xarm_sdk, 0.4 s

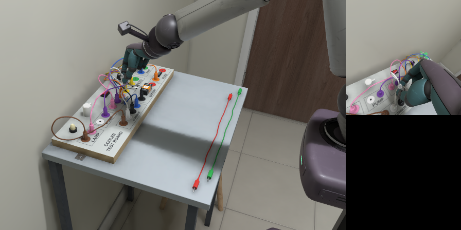R 670 -19 977, 31 22 -92, 58 -81 0, 0, tips 15 35 124, 16 57 125, 7 45 64, -10 43 57, -22 42 51. Base. Camera 288 787 1534, 22 -76 -61, -94 -32 7
arm.set_servo_cartesian([669.6, -18.6, 977.3, -179.9, -22.6, 35.4])
arm.set_gripper_position(4)
arm.move_thumb(15.0, 35.1, 124.1)
arm.move_index(16.0, 56.6, 125.4)
arm.move_middle(6.8, 44.6, 63.8)
arm.move_ring(-10.3, 42.7, 56.6)
arm.move_little(-21.9, 41.7, 51.2)
base.move(0.0, 0.0, 0.0)

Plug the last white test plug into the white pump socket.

arm.set_servo_cartesian([707.8, 25.1, 941.4, -179.9, -33.7, 34.7])
arm.set_gripper_position(3)
arm.move_thumb(16.9, 48.5, 119.5)
arm.move_index(18.4, 44.3, 120.9)
arm.move_middle(6.8, 44.5, 63.5)
arm.move_ring(-10.3, 43.2, 55.9)
arm.move_little(-21.6, 41.8, 51.6)
base.move(-0.2, 0.1, 0.0)
